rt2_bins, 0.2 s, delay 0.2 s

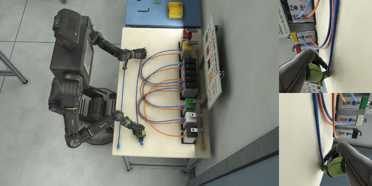R 419 -380 12, 24 -75 -62, 96 27 4, 0, tips 14 37 124, 16 57 126, 6 44 70, -10 40 61, -21 40 55. L 412 278 12, 19 77 -61, -97 22 -3, 0, tips 14 -38 126, 16 -57 127, 7 -44 69, -10 -40 61, -21 -40 56. Base. Camera 449 -786 1607, -3 42 -91, 100 4 -1

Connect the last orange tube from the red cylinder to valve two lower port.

0 128 131 135 127 127 124 254 128 128 128 128 128 128 128 128 127 128 128 127 128 128 128 128 129 135 127 129 132 255 128 128 128 128 128 128 128 127 127 128 128 128 127 127 127 128 128 128
